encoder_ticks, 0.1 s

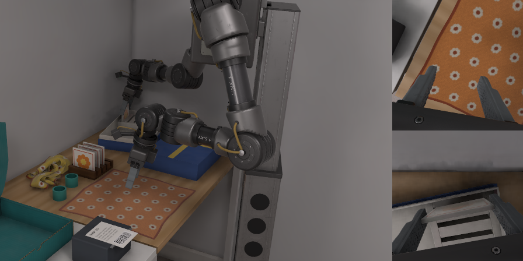R joints 17 5 45 74 -11 -76 -31, 494 -516 843, 29 -1 -96, -5 -100 0, 89. L joints -26 17 -20 127 6 -84 20, 273 235 893, 24 0 -97, 1 -100 0, 60. Torso joints 945. Base. Camera -29 1491 1560, 9 -93 -36, -99 -12 7
2240,2101,2559,2885,1918,1183,1692,89,1755,2239,1822,3490,2121,1093,2273,60,945,0,0,2048

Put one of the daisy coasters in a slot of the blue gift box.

2238,2101,2558,2882,1919,1190,1693,100,1753,2235,1826,3490,2122,1094,2267,60,945,0,0,2048
